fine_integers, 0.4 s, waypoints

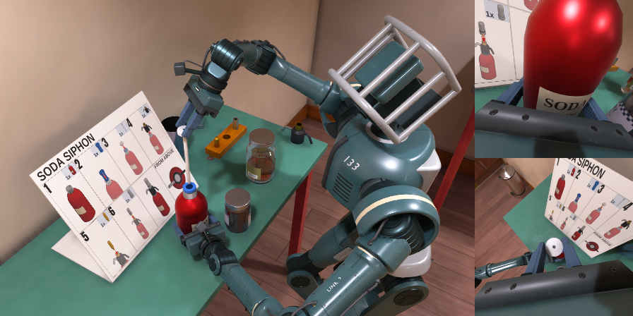R 524 -32 1237, 53 22 -82, 39 -92 1, 32. L 531 -41 880, 45 -88 -17, -89 -46 0, 93. Base. Camera 425 846 1914, -3 -75 -66, -100 4 0
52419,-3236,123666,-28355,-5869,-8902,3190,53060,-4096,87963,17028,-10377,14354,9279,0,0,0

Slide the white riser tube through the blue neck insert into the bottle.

52518,-3221,109817,-28287,-5818,-8908,2377,53058,-4117,87934,17056,-10389,14319,7600,-11,-5,-1
